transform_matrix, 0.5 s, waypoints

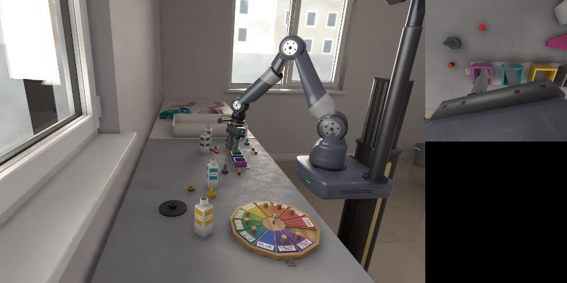R 439 -215 77, 12 3 -99, 31 -95 1, 37. Base. Camera 678 1009 531, -11 -94 -32, -99 10 3
matrix: 0.943 0.308 0.124 0.439 0.306 -0.952 0.034 -0.215 0.129 0.006 -0.992 0.077; gripper: 0.037
base: 0.000 0.000 0.000

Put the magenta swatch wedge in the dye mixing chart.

matrix: 0.934 0.296 0.199 0.494 0.292 -0.955 0.052 -0.401 0.206 0.009 -0.979 0.066
